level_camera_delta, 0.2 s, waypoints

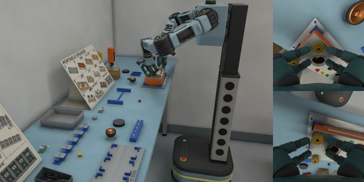R 176 530 1722, -13 99 0, 4 0 -100, 35, tips 19 -26 110, 19 25 110, -19 25 109, -19 -25 110. L 88 530 1539, 12 99 7, -53 1 85, 34, tips 19 25 109, 19 -25 109, -19 -25 110, -19 25 110. Base. Camera 597, 0 39 92, 100 1 0

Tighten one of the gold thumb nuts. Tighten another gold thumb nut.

R505499487499423501501t500500500i500500500m500500500r500500500 L490499509500424500499t500500500i500500500m500500500r500500500 B500500500
